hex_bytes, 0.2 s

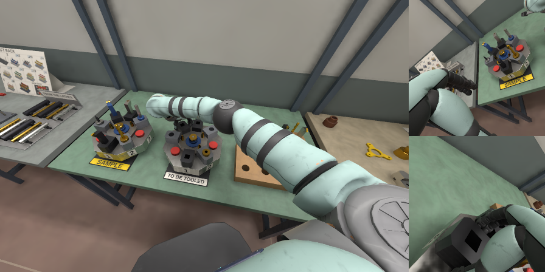R -94 482 496, 0 100 0, 80 0 59, 58, tips 13 4 104, 20 75 105, 5 74 105. L -390 156 41, 0 100 0, 33 0 -95, 81, tips 13 10 103, 18 -89 104, 3 -90 105. Base. Head -19 44. Camera 1431, 2 74 67, 100 -2 0

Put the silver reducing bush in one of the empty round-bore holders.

8008008008008008004537FB80F8058027DE8038007EC806800800800800800800000800800800800800800800800800800800800800800
